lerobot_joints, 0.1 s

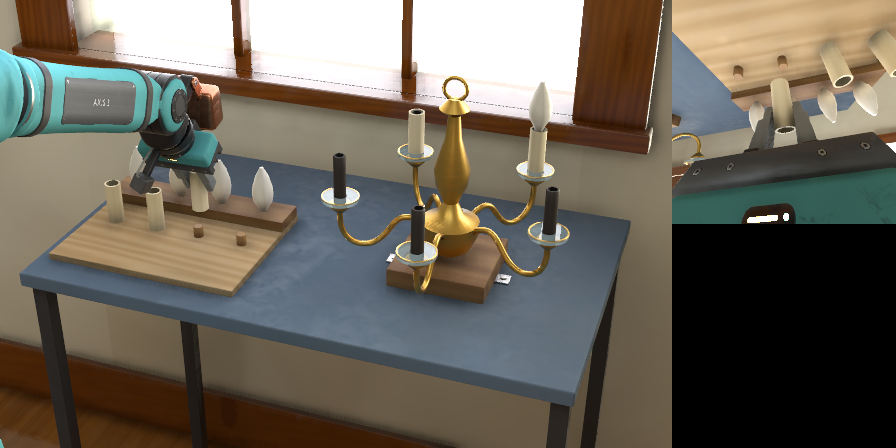R joints 0 -5 119 0 32 0, 701 -4 113, 57 0 -82, 1 100 0, 25. Base. Camera -699 -711 912, 82 28 -49, 32 -95 -1
{"j1.pos": 0.3, "j2.pos": -5.2, "j3.pos": 118.7, "j4.pos": -0.1, "j5.pos": 32.0, "j6.pos": 0.3, "grip.pos": 23, "forward.pos": 0.0, "left.pos": 0.0, "turn_left.pos": 0.0}

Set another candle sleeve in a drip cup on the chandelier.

{"j1.pos": 5.0, "j2.pos": -8.3, "j3.pos": 117.2, "j4.pos": 1.0, "j5.pos": 36.5, "j6.pos": -1.5, "grip.pos": 18, "forward.pos": 0.0, "left.pos": 0.0, "turn_left.pos": 0.0}
